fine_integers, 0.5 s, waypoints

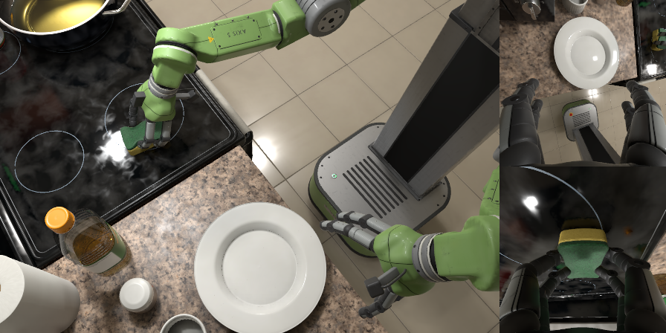R 723 -316 39, 44 -10 -89, 21 98 -1, 44, tips 18 -29 147, 18 31 147, -18 28 147, -18 -28 147. L 586 191 207, 27 -35 -90, -18 -94 31, 126, tips 18 74 147, 18 -74 147, -18 -74 147, -18 74 147. Camera 797 197 877, -24 -33 -91, -81 58 0
72291,-31648,3904,2752,26639,-732,4361,1838,-2910,14717,1842,3051,14738,-1842,2810,14736,-1842,-2796,14678,58578,19100,20654,27668,-1887,4206,12610,1842,7401,14657,1842,-7410,14652,-1842,-7410,14652,-1842,7409,14652

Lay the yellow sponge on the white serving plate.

71275,-35666,3732,2751,26641,-725,2865,1838,-2428,14615,1842,2385,14600,-1842,2400,14672,-1842,-2461,14604,58529,19113,20677,27665,-1889,4226,12610,1842,7401,14657,1842,-7410,14652,-1842,-7410,14652,-1842,7409,14653
